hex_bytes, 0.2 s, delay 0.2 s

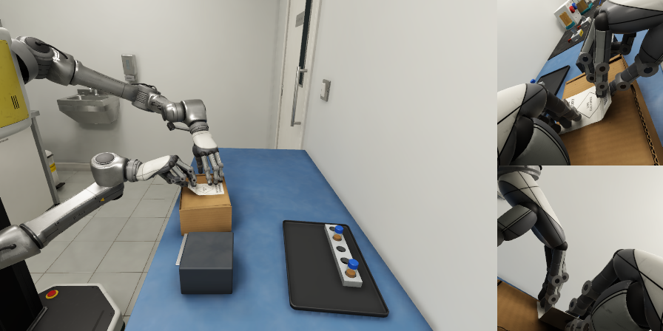R -160 368 697, 74 67 10, 67 -74 -1, 0, tips 17 43 134, 26 54 135, 7 58 135, -11 47 60. L -131 385 786, 6 99 -10, -52 11 85, 104, tips 9 10 133, 25 -112 135, 6 -113 135, -11 -113 131. Base. Camera 480, 2 40 92, 100 -4 0

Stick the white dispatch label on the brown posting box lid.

800801806800800800FFF7F780F8008008008008008008008008008007FC7FE804800800800000800800800800800800800800800800800800800800800
